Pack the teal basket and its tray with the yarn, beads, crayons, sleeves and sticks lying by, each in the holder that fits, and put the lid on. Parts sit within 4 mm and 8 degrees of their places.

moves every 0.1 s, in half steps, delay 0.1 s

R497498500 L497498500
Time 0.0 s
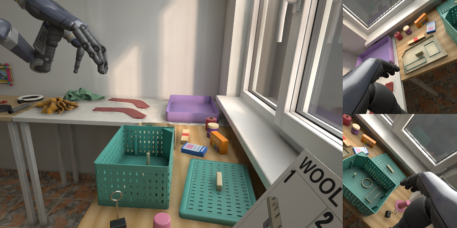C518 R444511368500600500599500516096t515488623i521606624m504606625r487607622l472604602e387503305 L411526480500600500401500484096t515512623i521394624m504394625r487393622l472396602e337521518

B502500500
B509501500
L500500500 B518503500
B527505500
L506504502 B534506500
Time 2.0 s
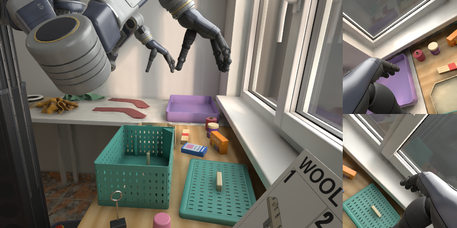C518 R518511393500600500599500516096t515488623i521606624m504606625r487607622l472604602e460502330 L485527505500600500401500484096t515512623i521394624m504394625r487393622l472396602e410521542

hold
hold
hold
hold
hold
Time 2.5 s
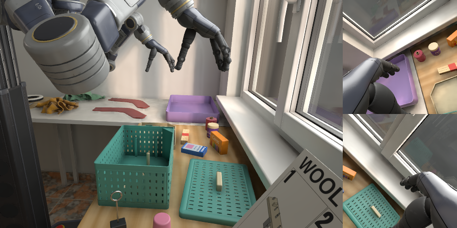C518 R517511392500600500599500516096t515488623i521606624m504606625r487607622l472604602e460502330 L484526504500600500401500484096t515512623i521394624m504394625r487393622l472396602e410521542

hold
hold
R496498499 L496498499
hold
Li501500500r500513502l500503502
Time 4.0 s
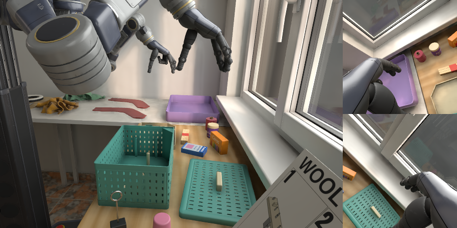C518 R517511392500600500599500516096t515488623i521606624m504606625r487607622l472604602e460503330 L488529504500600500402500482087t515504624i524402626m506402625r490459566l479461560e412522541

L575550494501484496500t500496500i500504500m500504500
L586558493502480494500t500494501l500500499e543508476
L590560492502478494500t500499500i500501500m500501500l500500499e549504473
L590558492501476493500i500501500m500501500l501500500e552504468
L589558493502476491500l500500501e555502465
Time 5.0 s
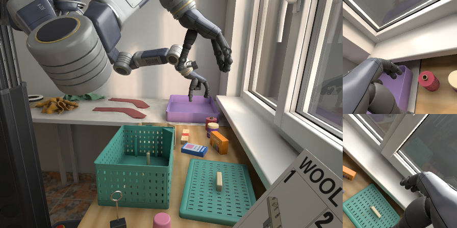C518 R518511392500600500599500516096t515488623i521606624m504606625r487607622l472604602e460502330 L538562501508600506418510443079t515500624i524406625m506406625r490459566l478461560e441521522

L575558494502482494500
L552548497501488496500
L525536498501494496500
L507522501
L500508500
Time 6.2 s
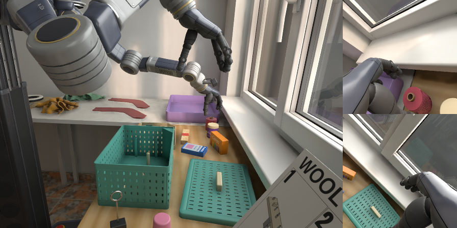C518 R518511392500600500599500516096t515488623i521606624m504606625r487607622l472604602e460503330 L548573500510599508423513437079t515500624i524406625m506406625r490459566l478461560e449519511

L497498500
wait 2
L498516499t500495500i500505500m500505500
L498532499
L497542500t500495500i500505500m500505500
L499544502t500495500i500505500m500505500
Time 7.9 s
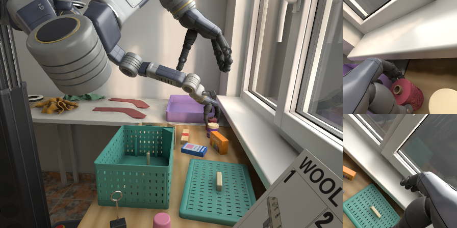C518 R518511392500600500599500516096t515488623i521606624m504606625r487607622l472604602e460503330 L548585500510599508423512437047t515487625i524426626m506424626r490459566l478461560e449522507

Lt500493499i499502499m500503499r500500499l501500499
Lt500487498i499503499m500505498r500500497l501500497
L497492500t501486498i499505499m500506498
L499482502i500507499m500507498r500500497l501500497
L499468502r500500497l501500497
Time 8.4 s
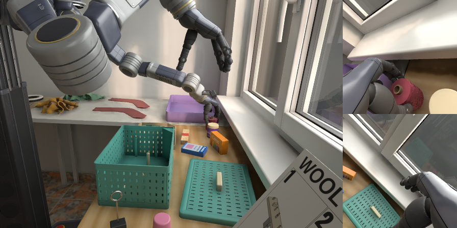C518 R518511392500600500599500516096t515488623i521606624m504606625r487607622l472604602e460503330 L548584500510599508423512437045t515484624i524425625m506424625r490460563l479461557e449522507

L497462500e505486512
L497474500r500500497l500500498
Ll500500498
Lr500499497l500500498
hold
Li499506499r500499498l500499498
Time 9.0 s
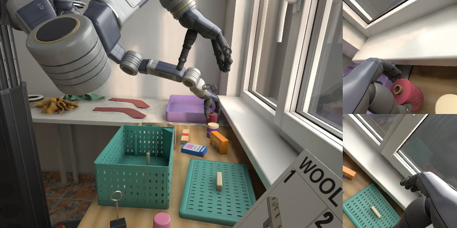C518 R518511392500600500599500516096t515488623i521606624m504606625r487607622l472604602e460503330 L548579500510599508423512437044t516485624i524426625m507425625r490459558l479460552e450520509

hold
hold
Lr500499499l500499499
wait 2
L496478499500502500500r499499499l500499500
L494452498500506500500
L489426491500514500500
L481412482499520502500
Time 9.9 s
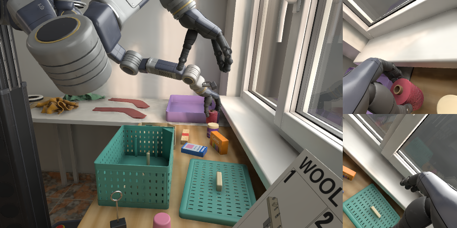C518 R518511392500600500599500516096t515488623i521606624m504606625r487607622l472604602e460502330 L548570499510599508420513442044t516485624i524426625m507425625r490457556l478458551e448519513

L470410467499524502500e488488537
L460418454500528500500e489490532
L450434441500530500500e485498524
L444448430499530502500e486504514
L439464423499530502500e488508508
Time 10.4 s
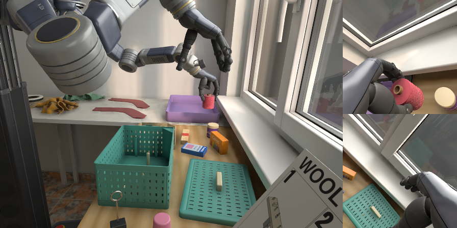C518 R518511392500600500599500516096t515488623i521606624m504606625r487607622l472604602e460502330 L537550485511599504407512464044t516485624i524426625m507425625r490457556l478458551e444518521

L436476421499532502500e488510505
L434486419499532502500e489512501
L434490419499532502500e491512498
L434496419499534502500e494512495
L434496419500534500500e495510493
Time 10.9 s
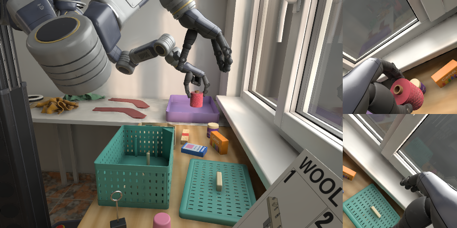C518 R518511392500600500599500516096t515488623i521606624m504606625r487607622l472604602e460503330 L521546465512599501401512490044t516485624i524426625m507425625r490457556l478458551e441522521

L434496417499534502500e500508490
L434496417499534502500e504506485
L434498419500532500500e508504484
L434498419500532500500e511502481
L434498419499530502500e515502476
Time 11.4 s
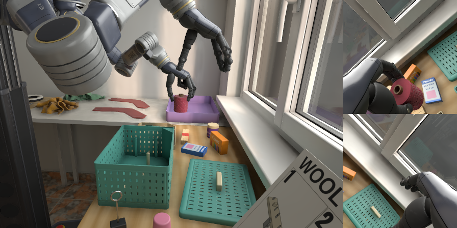C518 R518511392500600500599500516096t515488623i521606624m504606625r487607622l472604602e460503330 L502546440511599497404511524044t516485624i524426625m507425625r490457556l478458551e442524517

L434498419499530502500e519500471
L434498419499528502500e521500465
L436498421500526500500e522498461
L439502426500522500500
L449504437500518500500
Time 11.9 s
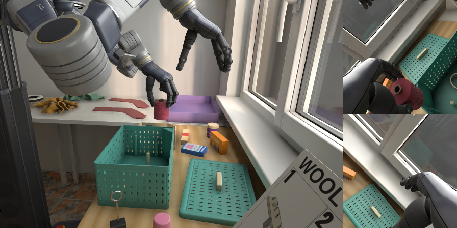C518 R518511392500600500599500516096t515488623i521606624m504606625r487607622l472604602e460503330 L485546419509599495413510548044t516485624i524426625m507425625r490457556l478458551e447524508

L463510457499514502500
L478514476499508502500
L489510491
hold
hold
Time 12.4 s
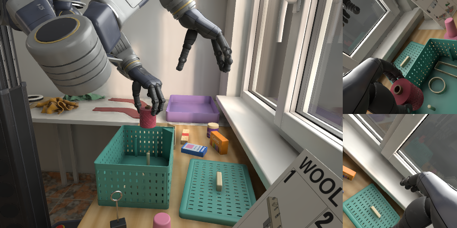C518 R518511392500600500599500516096t515488623i521606624m504606625r487607622l472604602e460503330 L480548412508600494416510553044t516485624i524426625m507425625r490457556l478458551e448525504

hold
hold
L496520502
L493542505500502497500
L496554505e476518514
L497560503e478516511
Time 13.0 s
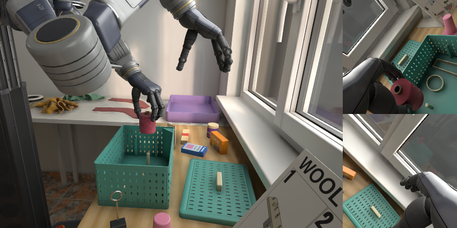C518 R518511392500600500599500516096t515488623i521606624m504606625r487607622l472604602e460503330 L479556412509599494417511554044t516485624i524426625m507425625r490457556l478458551e444528506

L499564502
L496562502500500500500
L496552502
L497538500
L499520502
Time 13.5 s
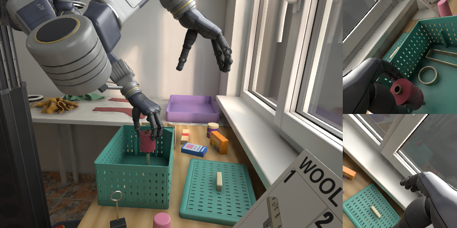C518 R518511392500600500599500516096t515488623i521606624m504606625r487607622l472604602e460503330 L479572412509599494417511554044t516485624i524426625m507425625r490457556l478458551e438533507

hold
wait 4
L497500503
L497504503
L499504502499498502500
L500504500
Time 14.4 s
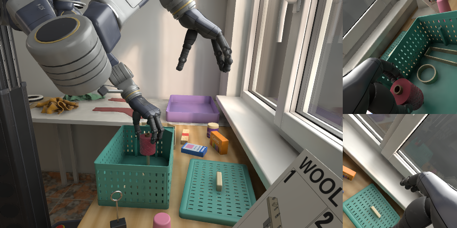C518 R518511392500600500599500516096t515488623i521606624m504606625r487607622l472604602e460503330 L479573412509599494416510553044t516485624i524426625m507425625r490457556l478458551e437534507

L500504500500500500500
L500504503
L500502503
L499502502
L497506500e504496501
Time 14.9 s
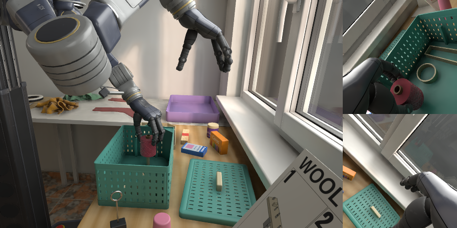C518 R518511392500600500599500516096t515488623i521606624m504606625r487607622l472604602e460503330 L480574412508599494416510553044t516485624i524426625m507425625r490457556l478458551e437534507

L497508500
L497508500
L496510502
L497510503
L499510502
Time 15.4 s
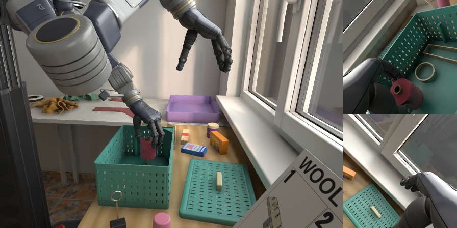C518 R518511392500600500599500516096t515488623i521606624m504606625r487607622l472604602e460503330 L480577412508599494416510554044t516485624i524426625m507425625r490457556l478458551e436534507

L497510500
L497510500
L499510502
L497510503t500487498m500506499
L497508503
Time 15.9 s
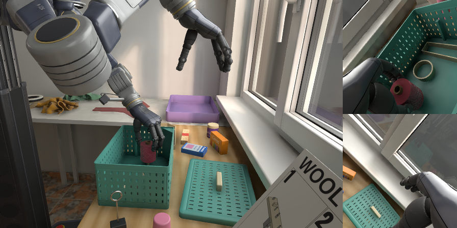C518 R518511392500600500599500516096t515488623i521606624m504606625r487607622l472604602e460503330 L480580412508599494416510553044t516485624i524426625m507425625r490457556l478458551e435535507

L499508502
L497510500
L497510500
L499510502
L499510502
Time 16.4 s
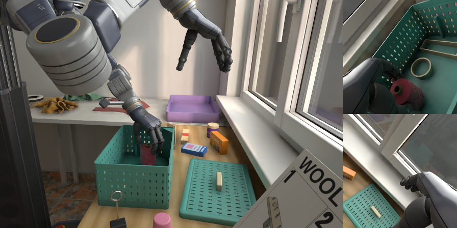C518 R518511392500600500599500516096t515488623i521606624m504606625r487607622l472604602e460503330 L480583412508599494416510554044t515484624i524426625m507425625r490457556l478458551e434536506

L497508500
L499506502
L497504503
L497504503
hold
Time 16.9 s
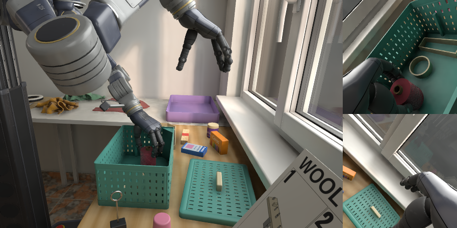C518 R518511392500600500599500516096t515488623i521606624m504606625r487607622l472604602e460503330 L479585412508599494416510554044t515484624i524426625m507425625r490457556l478458551e433537506

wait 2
Rr500499500
Ri501500500m501500500r500480501l501492504
Ri502500500m502500500r501448487l503463506
Ri502500500r502438457l507439486
Rr502459447l506447460
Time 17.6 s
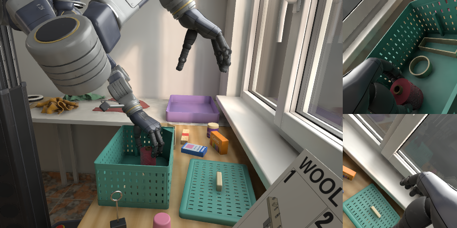C518 R518511392500600500599500516096t515488623i523605624m506606625r488554607l474565607e460503330 L479585412509599494416511554044t515484624i524426625m507425625r490457556l478458551e433537506

Rr502486461l505474456
Rr501498487
Rr500500498
Rt500504501i500493501m500496500r500500497l500500495 Lt501491499i499505499m500504499
Rt500512501i500485501m500488500 L499502502t500497500i500502500m500502500
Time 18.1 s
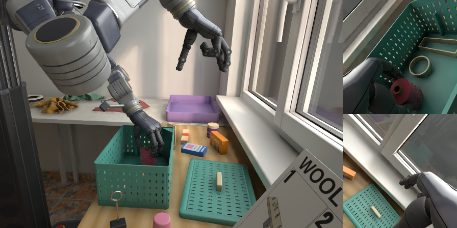C518 R518511392500600500599500516096t515489623i523604625m506605625r490540569l479539563e460503330 L479585412509599494416511554044t515485624i524426625m507425625r490457556l478458551e433537506

Ri501486501m500488500l500500497 L499500502t500501500i500499500m500499500
Rt500513500i501489500m500488500 Lt500502500i500498500m500498500
Rt500512500i500489500m500488500 Lt500503500i500496500m500496500
Rt500513500i500489500m501488500 Lt500504500i500495500m500496500
Rt500506500i500496500m501489500 L497498500t500511500i500487500m500488500r500501504l501502504
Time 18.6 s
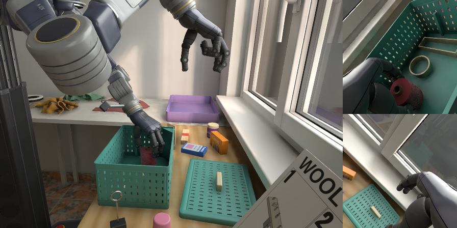C518 R518511392500600500599500516060t515509624i524582626m506585625r490540566l479539560e460503330 L480585412508599494416510553052t515488624i524422625m507421625r490457556l478458551e433537506

Rt500504500i500496500m500495500 L497492500t500511500i500486500m500486500l500501503
Rt500503500m500497500 L499484502r500502507l501502505
Rt500499500i500499500 L499472502r500500504e515488504
Rt500507499i500496499m500495499r500501499l500500499 L497458503r500500504l500500503
Rt500502500i500499500m500499500r500501500l500501500 L497444500r500500502l500500502
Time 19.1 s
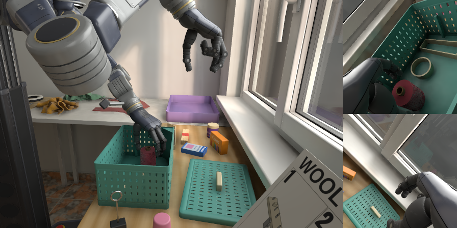C518 R518511392500600500599500516051t515512624i524579626m507579625r490540566l479539560e460503330 L480580412508599494416510553077t515499624i524408625m507407625r490459563l478461556e436535507

Rt500507500i500497500m500497500l500500499 L497434500r500500502
Rt500499500i500502500m500502500r500500501l500500501 L497430500l501500501e527478499
R499500504t500499500 L498432506r500500501l501500501e529476503
R503514518i500502500 L495440527r500501501
R509530533501498496500 L495446553502500501500l500500501
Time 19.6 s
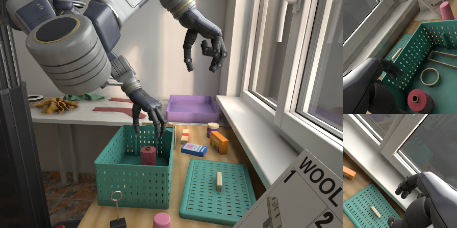C518 R518512393500600500599500516047t515516624i524578625m506578625r490540566l478539560e461503331 L479563413509599494416510554077t515500624i524408625m507407625r490459565l479460559e441530508

R515548554501496493500 L496454577502500504500r500501501
R521564569500496490500 L493460590502500504500e471480572
R524572574502496488500 L492462597503500503500e463476576
R524572574502496488500 L491464599505500504500e459474575
R524572574503496487500 L492466597503500505500l501501500e453472573
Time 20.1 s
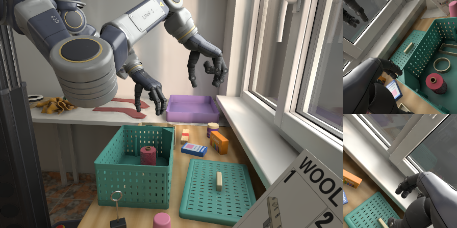C518 R524528409507600501598493519048t515516624i524578625m506579625r490540566l478539560e463512340 L478551435506600496416508554077t515500624i524408625m507407625r490460566l478460559e432525527

R526572576503496487500 L492468597e444470568
R524574574503496487500 L492466597502500504500
R525574573503496487500e504530545 L492466597503500505500
R525574573504496485500e506526546 L494468599505500504500
R527572574504496485500 L493468596503500503500
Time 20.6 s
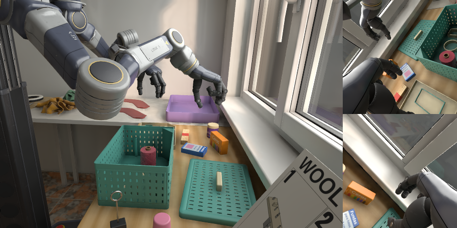C518 R533550431519598504595480523048t515516624i524578625m506579625r490540566l478539560e465521352 L476542465502600498416503554077t515500624i524408625m507407625r490460566l479461559e415516544

R525572573505496488500 L492470587502500504500
R527572571505496488500 L494474576
R526568566503496490500 L497480557
R522560558502496491500e509506555 L496486536502500501500
R517544542504498493500e508502543 L496494517
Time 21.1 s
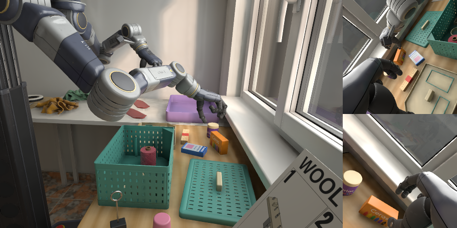C518 R539568449527596507592472526048t515516624i524578625m506579625r490540566l478539560e467525367 L475536483501600499416501554077t515500624i524408625m507407625r490460566l479461559e402512550

R511528527 L499498504
R505514512
hold
hold
hold
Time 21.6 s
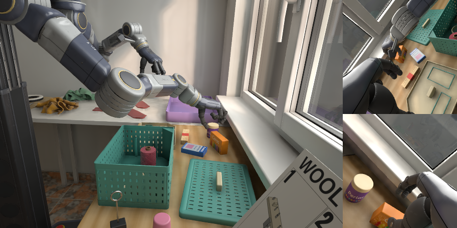C518 R542573454529595509591469526048t515516624i524578625m506579625r490540566l478539560e467526372 L475535484500600500416500554077t515500624i524408625m507407625r490460566l479461559e401511550

hold
hold
R498496496 L498500496
hold
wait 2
R501516498
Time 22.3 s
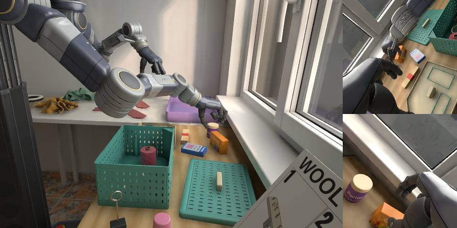C518 R542573454529595509591469526048t515516624i524578625m506579625r490540566l478539560e467526371 L475535484500600500416500554077t515500624i524408625m507407625r490460566l479461559e401511550

R506534499498498499500
R507542501
R508542499
R507536501
R504528501
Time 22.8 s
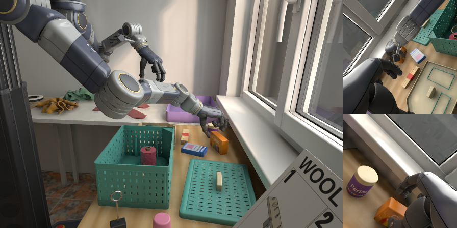C518 R544584455530595508591469528048t515516624i524578625m506579625r490540566l478539560e466528375 L475535484500600500416500554077t515500624i524408625m507407625r490460566l479461559e401511550

R500514500
hold
hold
R500498497t500504500i500496500m500496500
Rt500505500i500495500
Ri500495500m500495500
